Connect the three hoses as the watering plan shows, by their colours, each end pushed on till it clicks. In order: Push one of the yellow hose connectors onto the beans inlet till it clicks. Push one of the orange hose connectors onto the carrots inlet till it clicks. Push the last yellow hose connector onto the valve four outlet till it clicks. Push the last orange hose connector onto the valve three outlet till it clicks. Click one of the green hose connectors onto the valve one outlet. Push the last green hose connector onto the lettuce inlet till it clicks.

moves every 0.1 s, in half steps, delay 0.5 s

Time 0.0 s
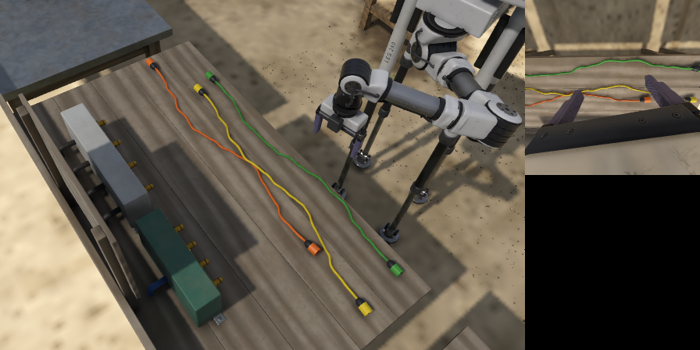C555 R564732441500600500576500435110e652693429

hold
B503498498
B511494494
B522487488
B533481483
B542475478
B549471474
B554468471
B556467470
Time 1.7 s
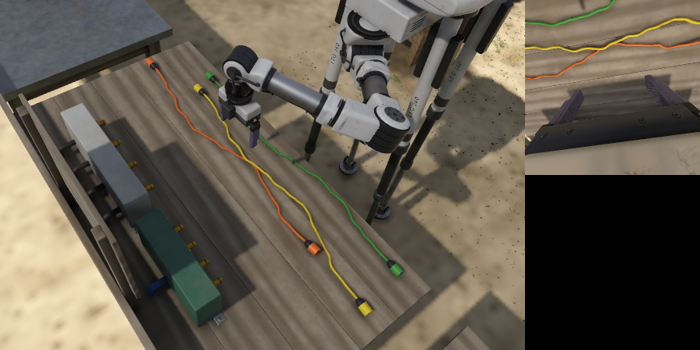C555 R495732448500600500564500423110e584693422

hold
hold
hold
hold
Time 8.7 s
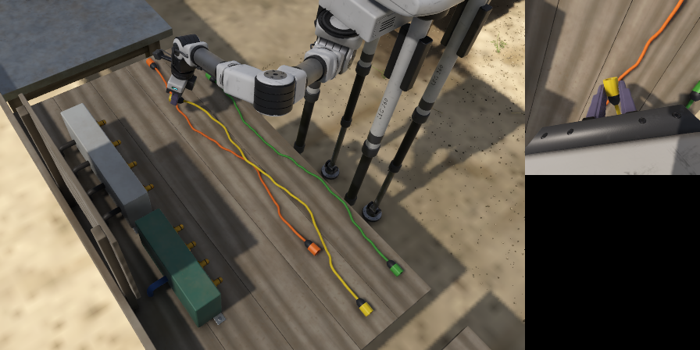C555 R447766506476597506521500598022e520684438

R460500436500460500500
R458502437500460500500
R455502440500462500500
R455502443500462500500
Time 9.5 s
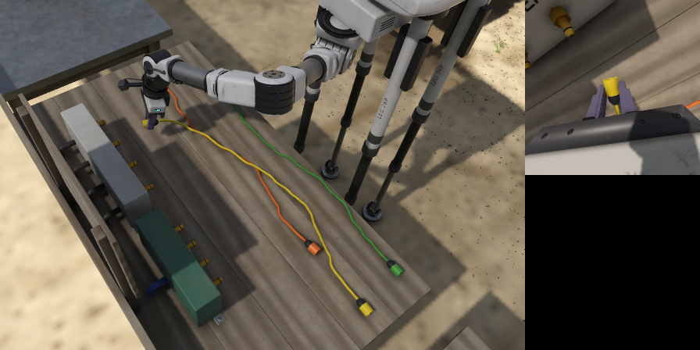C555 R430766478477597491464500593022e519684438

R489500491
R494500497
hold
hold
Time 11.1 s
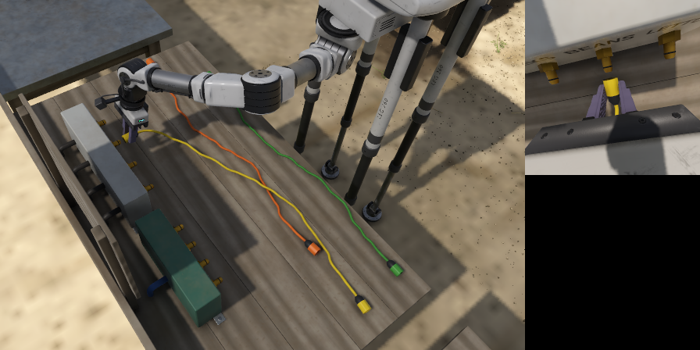C555 R419767466481597486440500580022e512688442

R490500493
R490500493
R490498493
R489498494
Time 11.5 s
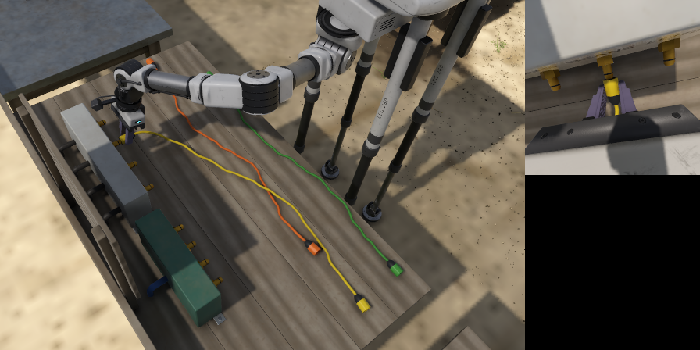C555 R416767465481597485440500580022e511689443

R486498491
R485498490
R483498488
R483498488
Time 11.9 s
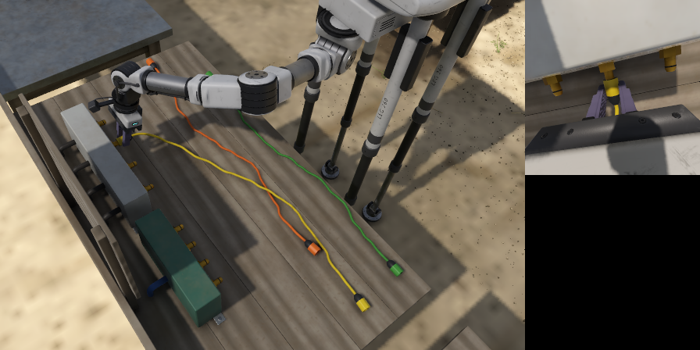C555 R415767463481597485440500580022e510690443

R479498487
R476498484
R472498483
R471498481
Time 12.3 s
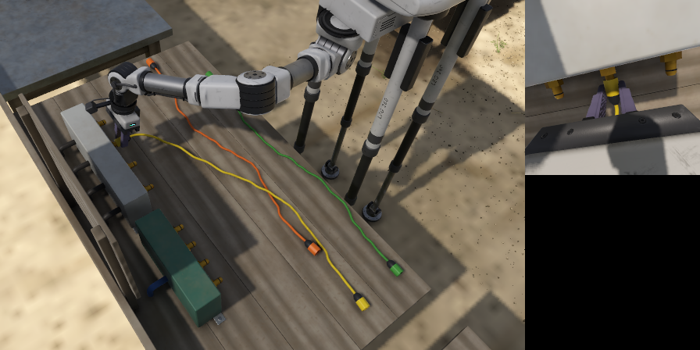C555 R413767462482597486440501580022e509691444

hold
R499504499500500500500
hold
hold
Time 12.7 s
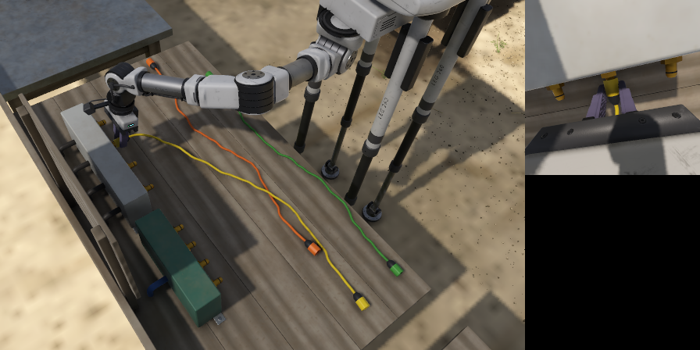C555 R413767462484598486440501580022e508691445

hold
hold
hold
R497504500499500504500
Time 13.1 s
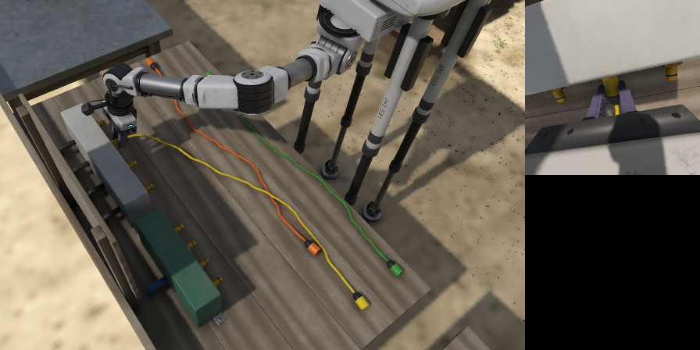C555 R412767461484598486440501580022e507692445

R499504501497502508500
R501504501
R503504503500500503500
hold
hold
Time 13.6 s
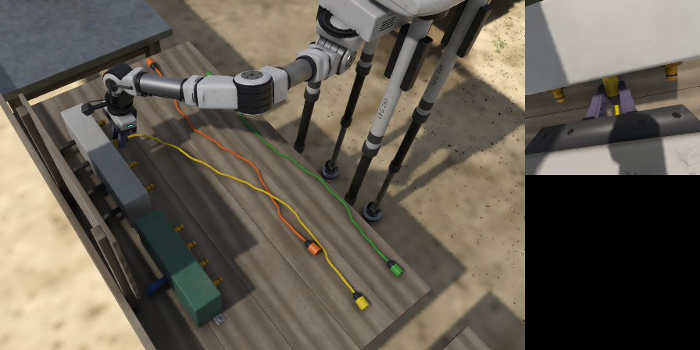C555 R412767461484598486440501580022e508692445

R501504501500500500518
R500504500
R499502499
R499500501501502499500
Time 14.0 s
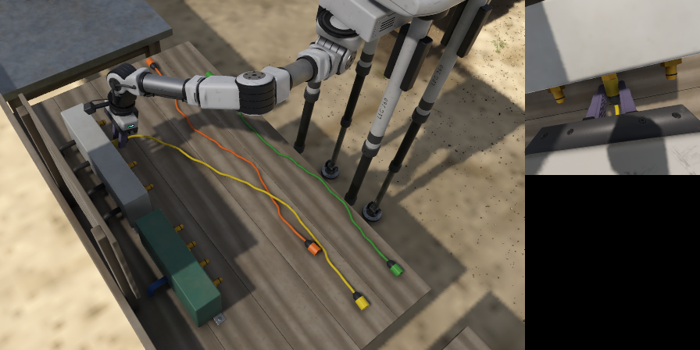C555 R412767461480597485440500580022e509691444

R504484510500510500500
R511468526500520500500
R515462550500530500500
R518468575500536500500
R516478591500538500500
R513486593500538500500
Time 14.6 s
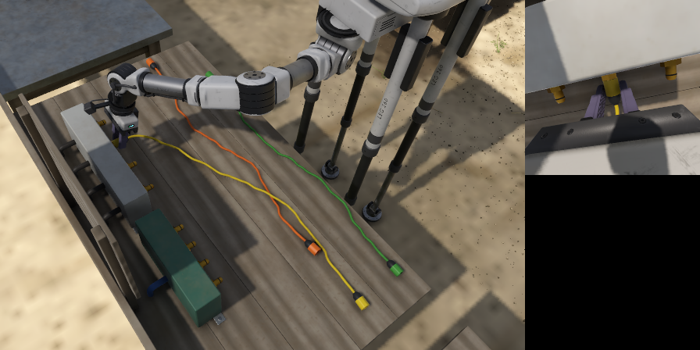C555 R412767461480597485441500580033e509691444

R512492595500540500500
R512496595500540500500
R512498595501538499500
R512500595501538499500
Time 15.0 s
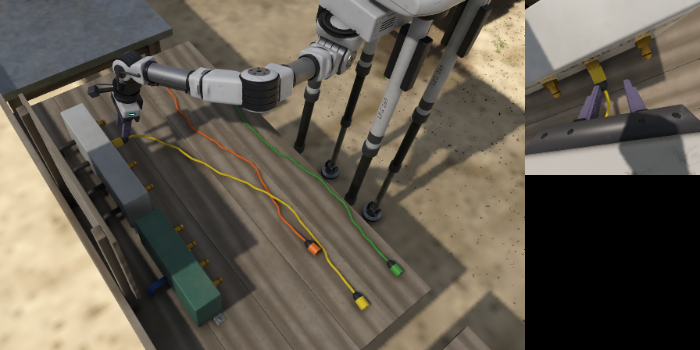C555 R415760471477597489458500591040e511687443

R509500595500540500500
R509502595501540501500
R509502595501538501500
R507504596500538500500
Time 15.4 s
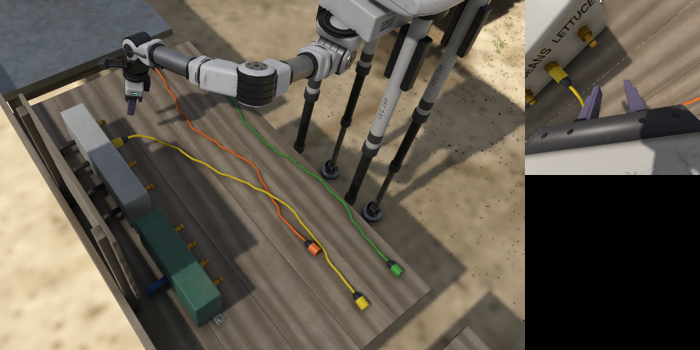C555 R417758492475597496486500599040e508685446

R507506596500540500500
R506508595500540500500
R507508593501538501500
R506510595501538501500
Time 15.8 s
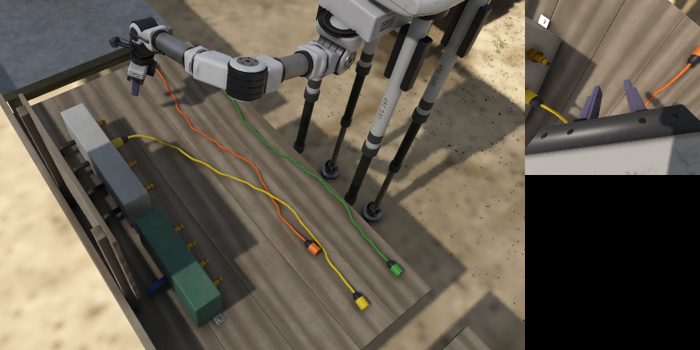C555 R419758512475597504515500599040e503687451

R505514593500538500500
R505516591500538500500
R503522575501540501500
R499526557501536501500
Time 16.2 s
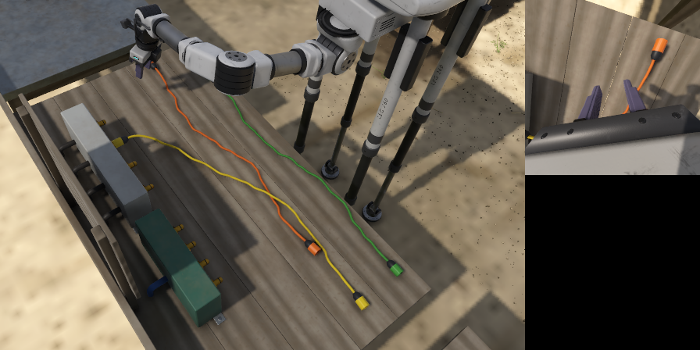C555 R421759532477597511542500591040e495690460

R497526531500522500500
R497522514500508500500
R499514504
R499508501
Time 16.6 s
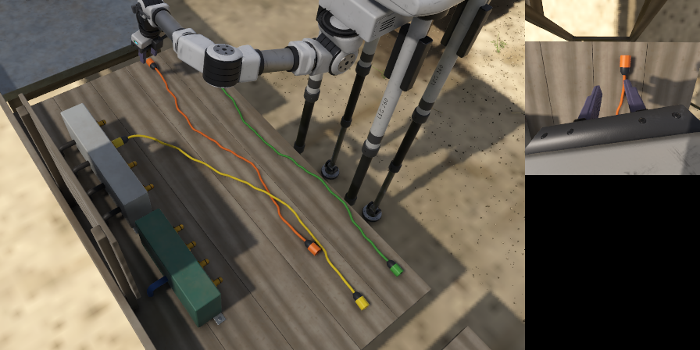C555 R422762552481597517566500575040e488694470

hold
hold
hold
R501518501500504500500
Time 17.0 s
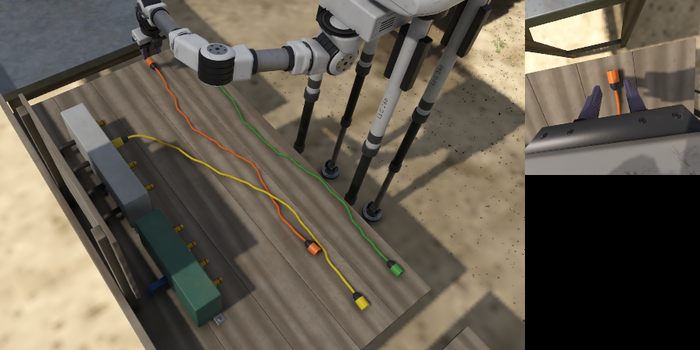C555 R421768560484597520578500562040e484699476

R501538501500508500500
R497548506
R494546508
R494536508
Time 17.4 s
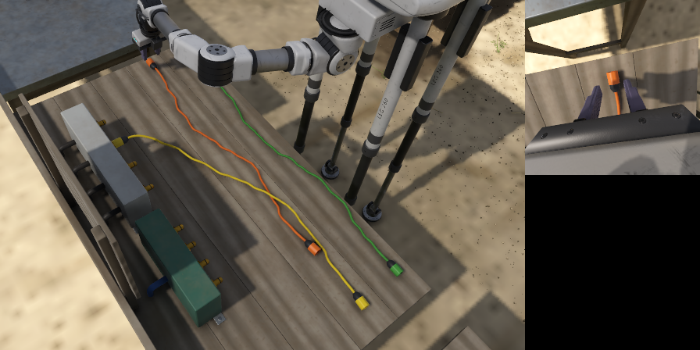C555 R421769561484597520578500562040e484700476

R497524506
R497512503
hold
R500500500
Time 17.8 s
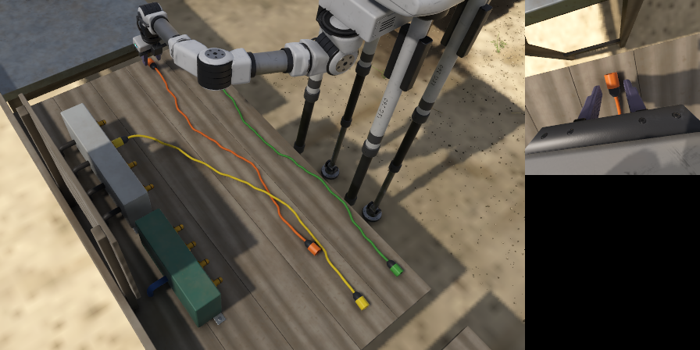C555 R421776562485597521580500560040e483703477

R500500500500500500460
hold
hold
hold
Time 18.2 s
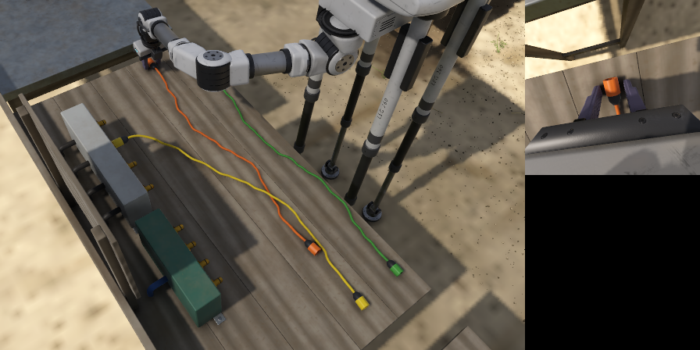C555 R420781563485597521580500560040e482706478

hold
hold
hold
hold
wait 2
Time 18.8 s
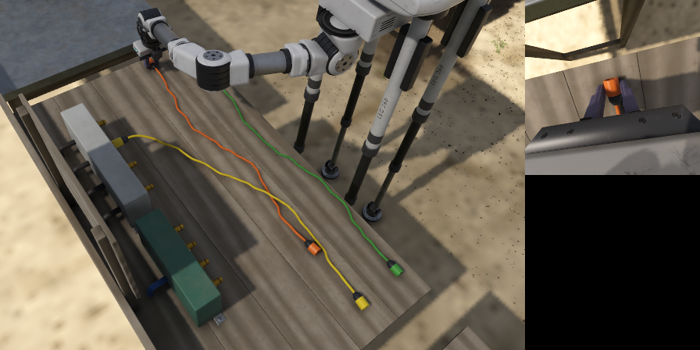C555 R420781563485597521580500560023e482706478

R504480484500492500500
R507462465500482500500
R515456435500474500500
R521464413500468497500
R524472401500466497500
R525478397499466499500
R528484397499466499500
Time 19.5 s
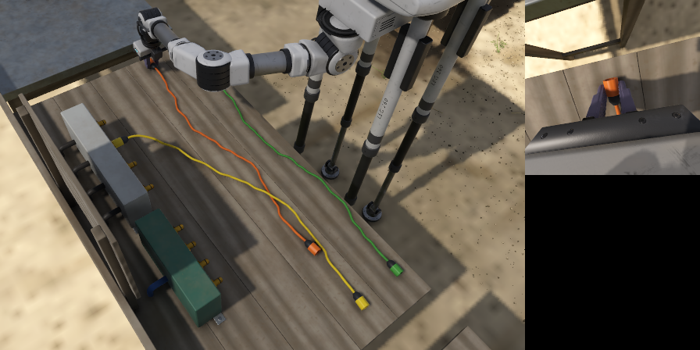C555 R421780562484597520579500561022e483705477

R528488397499466499500
R527492396499466499500
R528494397499466499500
R529494396499466499500
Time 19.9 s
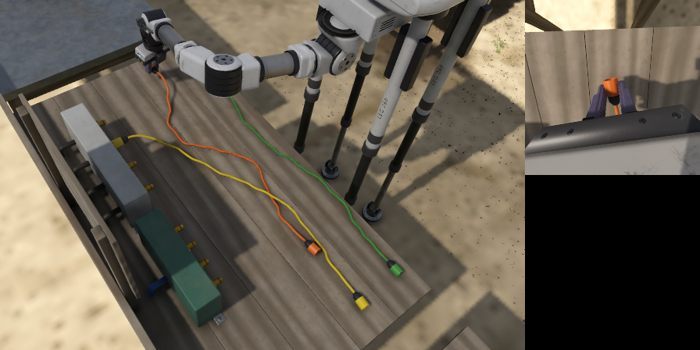C555 R424771545481597517564499577022e490698464

R531494397500466497500
R531496397500466497500
R528496397499466499500
R529496396499466499500
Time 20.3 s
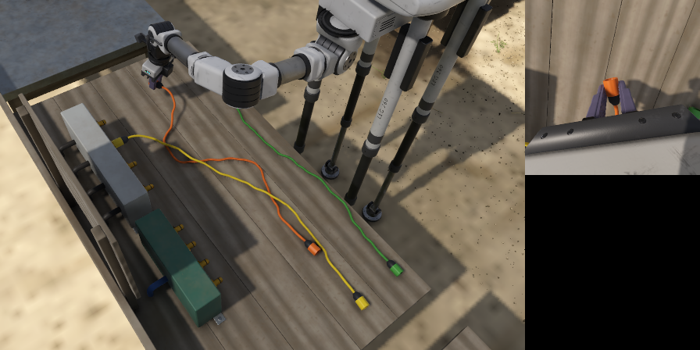C555 R430768523477597511542500591022e503692449

R531498397500466500500
R531498397500466500500
R531500397499466499500
R528500397500464497500
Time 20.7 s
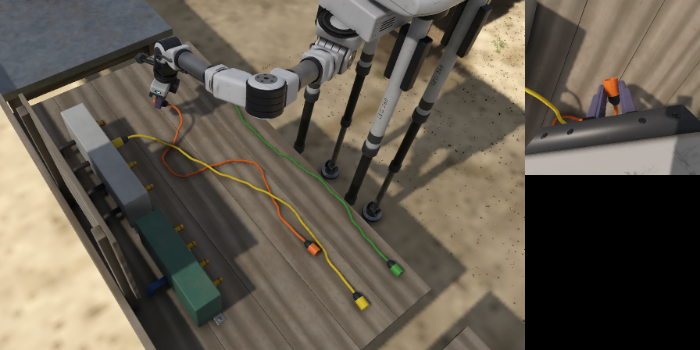C555 R437767501476597505518499598022e517688438

R527500396500464500500
R525500394500466500500
R524500396499466499500
R517502394499466499500
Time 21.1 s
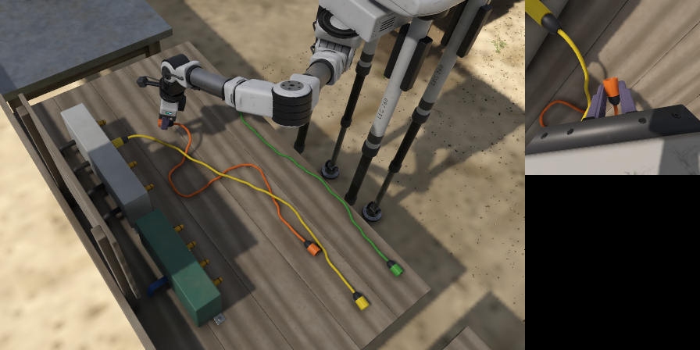C555 R443766478475597499493499600022e531686431

R510504395499466499500
R495504409500470500500
R482504431500476500500
R476502459500486500500
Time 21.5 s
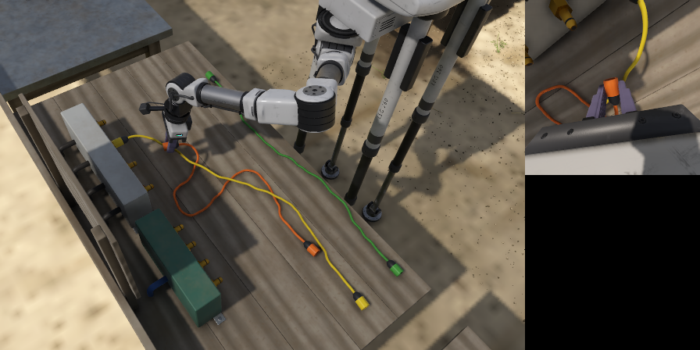C555 R449766456477597493468499595022e544684427

R480500480
R487500493
R493500496
hold
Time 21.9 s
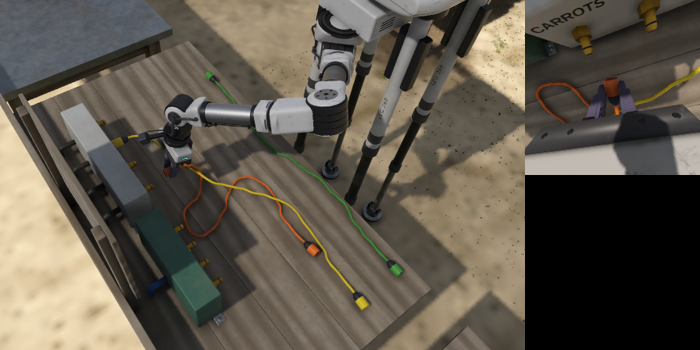C555 R451767435480597488446500584022e549685425

hold
hold
hold
hold
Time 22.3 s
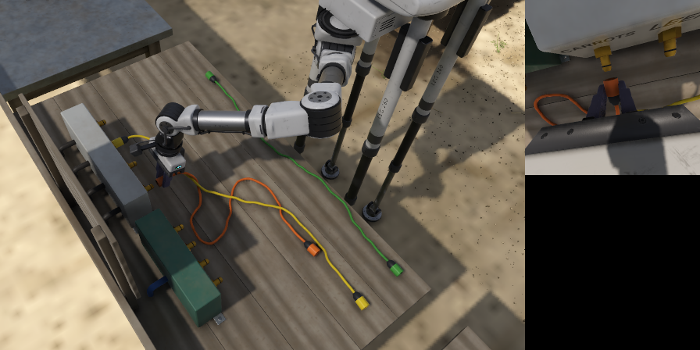C555 R448767429481597487441500580022e546687425

hold
R496500496
R490500490
R485500487
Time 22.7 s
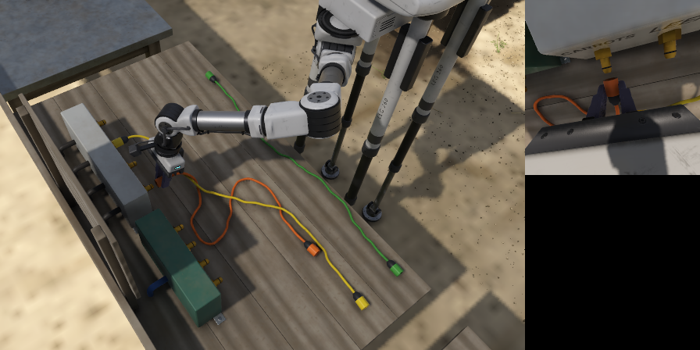C555 R447767428481597486441500580022e546687425

R483500488
R483498488
R483500488
R482500487
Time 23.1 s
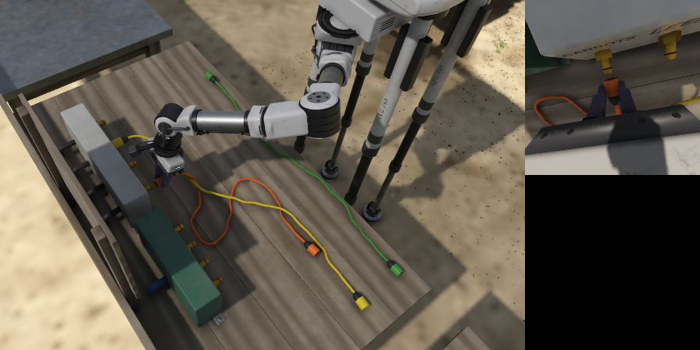C555 R447767428481597486441500580022e546687425

R485502490
R482502487
R482502487
R478502483
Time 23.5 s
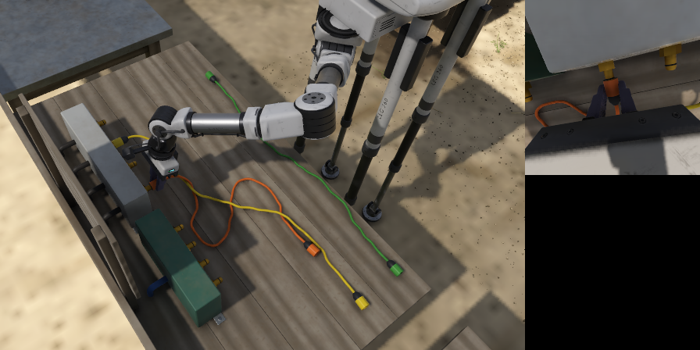C555 R443767425481597486441500580022e543688426

R473502481
hold
R479502484
hold
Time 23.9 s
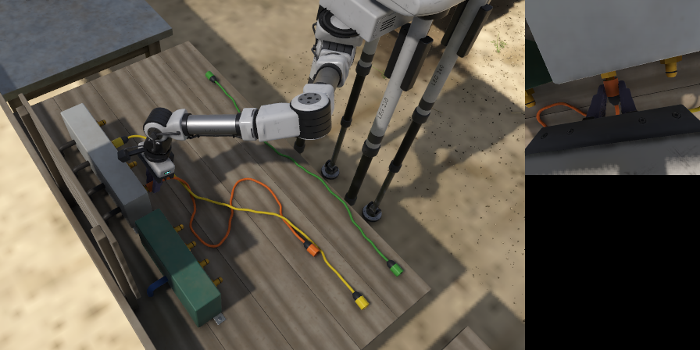C555 R442767424483598487441500580022e541690426

hold
R487502490496500507500
R493502496
R500502500
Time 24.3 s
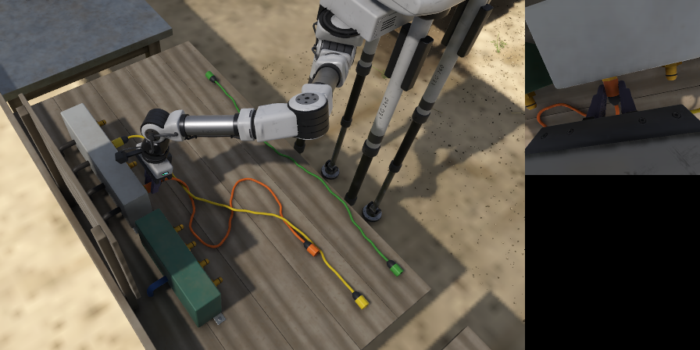C555 R441767423484598488440500580022e539690427

R504502504
hold
R506500503
R506500503500500500500
hold
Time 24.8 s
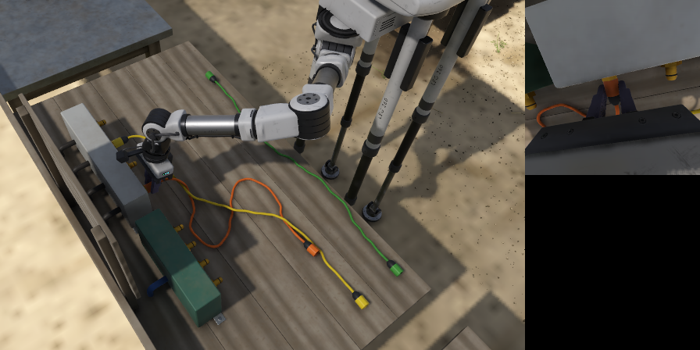C555 R441767423482597486440500580022e540690426

R504500504500500500518
R503500503
R501500501
hold
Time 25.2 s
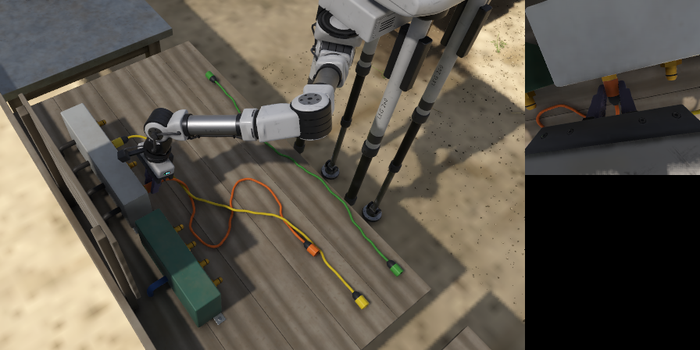C555 R441767423480597486440500580022e541689426

R503496500
R513478499501492499500
R530460496501484499500
R561454485499478499500
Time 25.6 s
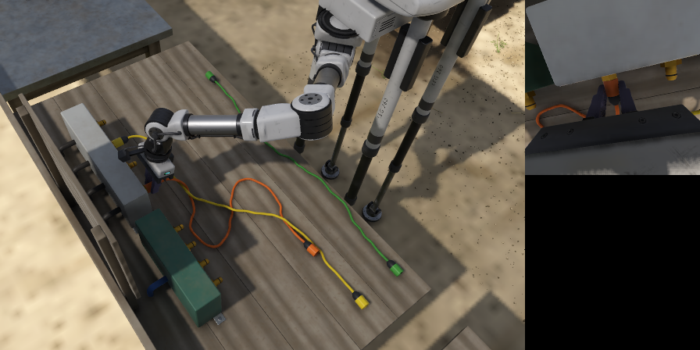C555 R441767423480597485440500580024e542689426

R588460470499472499500e579478490
R601472457500470500500e593492487
R604486452500468500500e596506487
R604492449500468500500e595514491
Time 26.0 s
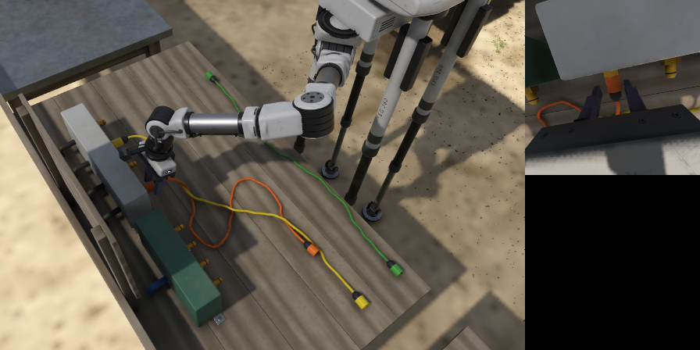C555 R443764423481597485437500578040e542688426

R602494450500468500500e591508498
R602496447501470499500
R602500447501470499500
R602502447499468499500
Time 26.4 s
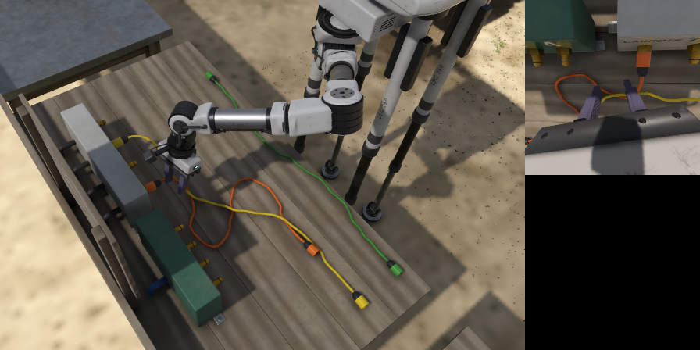C555 R461757416484597481423500564040e557683425

R601502449499468499500
R600502447500470500500
R601504446500470500500
R600504445500470500500
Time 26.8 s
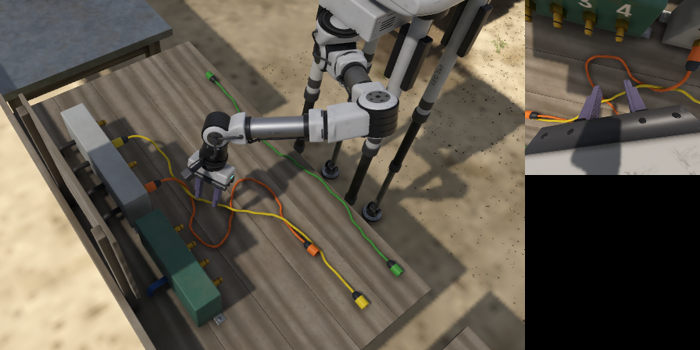C555 R483755405489597478410500544040e577684424

R600506445501468499500
R600506445500468497500
R600506445499470499500
R600506445500470500500
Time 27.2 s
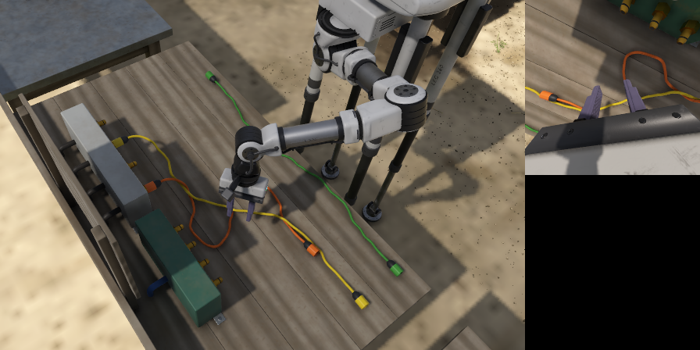C555 R505756394494597475403499523040e594682429

R600508445500468500500
R600510445499468499500
R598510443499470499500
R598510443500470500500
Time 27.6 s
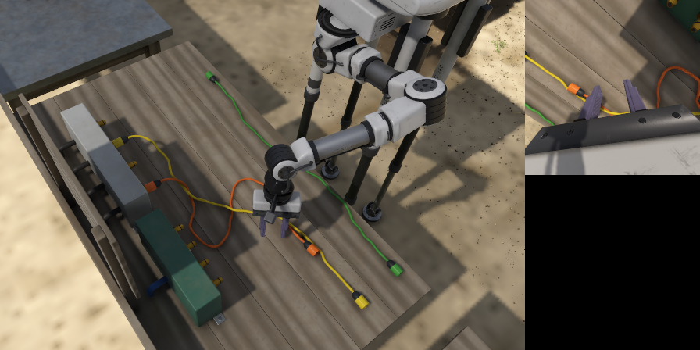C555 R526757383500597475400500500040e606682434

R598512443500468500500
R597516445497468500500
R595520446499470499500
R580522453500474500500
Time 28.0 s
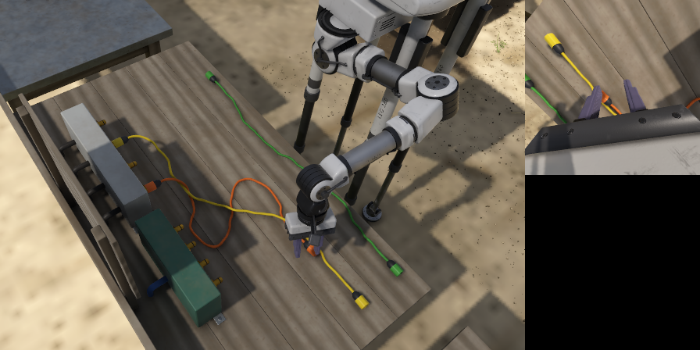C555 R548759371506597475403500477040e615683439

R560526461500478500500
R533526476499486499500
R511522489
R503512497
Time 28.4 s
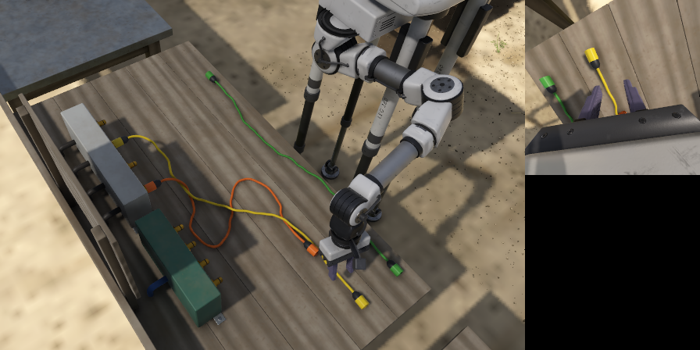C555 R569762359512597477411500455040e620686441

R501506499
hold
hold
hold
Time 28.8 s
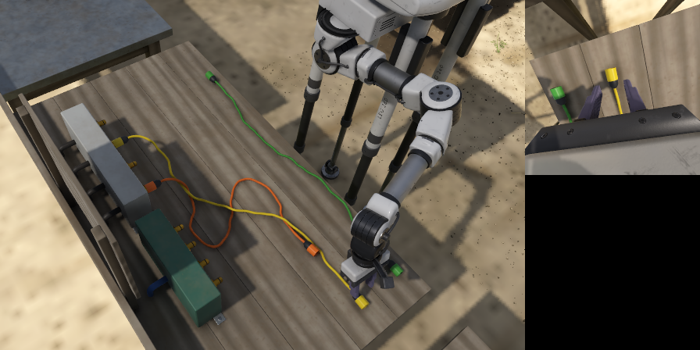C555 R580767353515597479417501444040e620690440

R503518497
R507538496499502501500
R507548493
R507546490
R506536492
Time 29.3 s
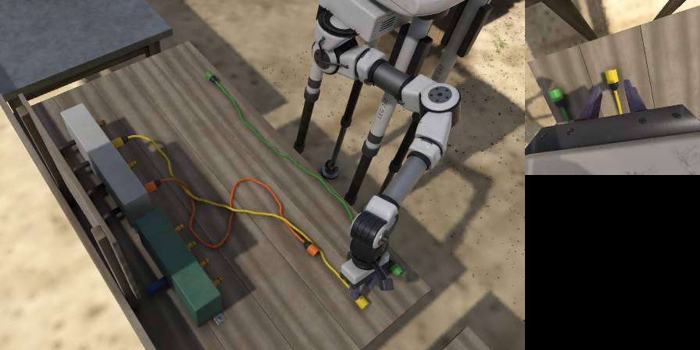C555 R580769352515597479417501444040e620691439

R504524493
R501512499
R500504500
hold
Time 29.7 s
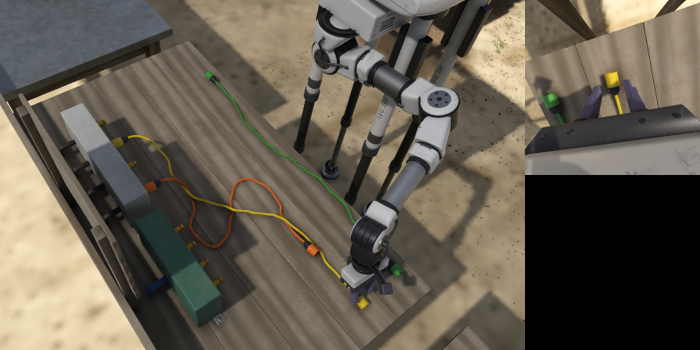C555 R581775352514597478417500444040e620695439

R500500500500500500460
R500500500
hold
hold
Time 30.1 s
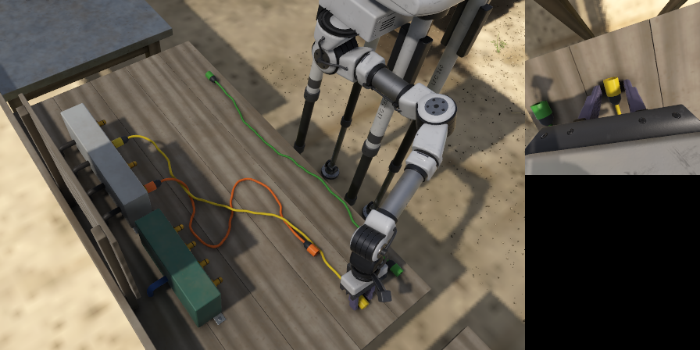C555 R582781350514597478417500445040e620698438

hold
hold
hold
hold
R486478505500510500500
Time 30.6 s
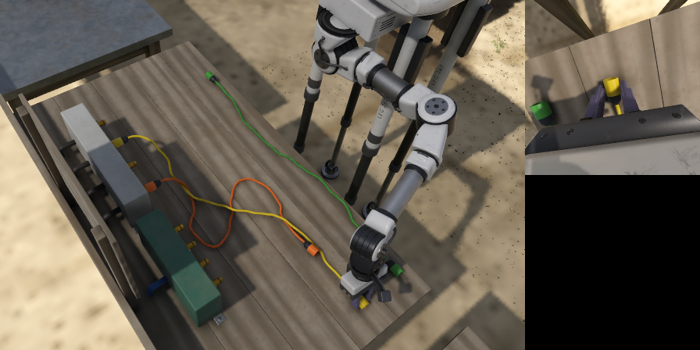C555 R582781350514597478417500445023e620698438

R466458514500520500500
R437452530500530500500
R416460543501536501500
R403470550503540500500
R400478553501540499500
R400486555500540500500
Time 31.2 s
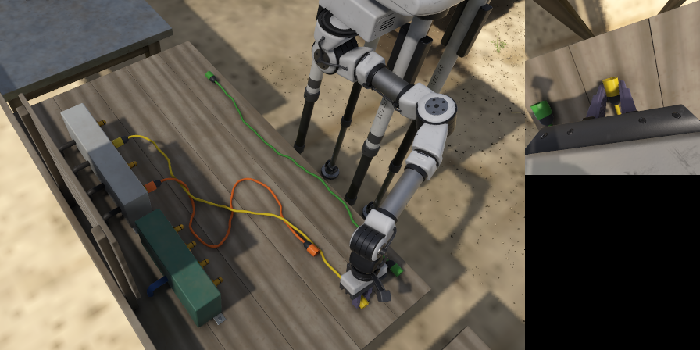C555 R581779351514597478415500447022e620697438

R400488555501540501500
R400490555501540501500
R400492555500540500500e476502484
R400494555500540500500
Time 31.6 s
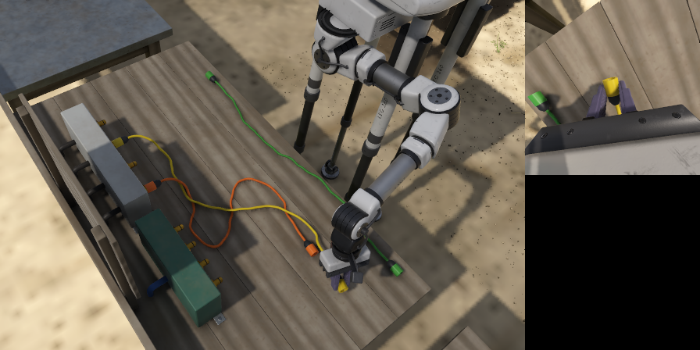C555 R565770358508597476405500469022e619691439

R402496557501538501500
R402496557501538501500
R400496558500540500500
R400498558500540500500
